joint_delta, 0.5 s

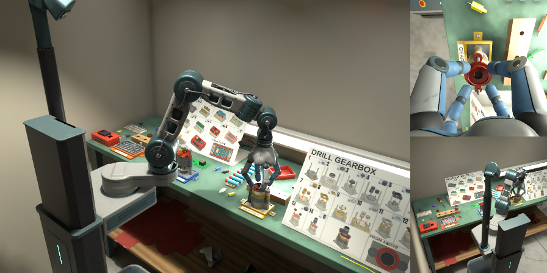R joints 48 10 15 103 0 62 -11, 370 -439 117, 0 0 -100, 69 -72 0, 46, tips 0 -33 157, 32 0 157, 0 32 157, -32 0 157. Torso joints 577. Base. Camera -611 -928 791, 72 56 -41, 62 -79 1

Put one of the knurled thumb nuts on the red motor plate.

R500500494491500514500504t500499500i503500500m500503500r498500500 B500500500
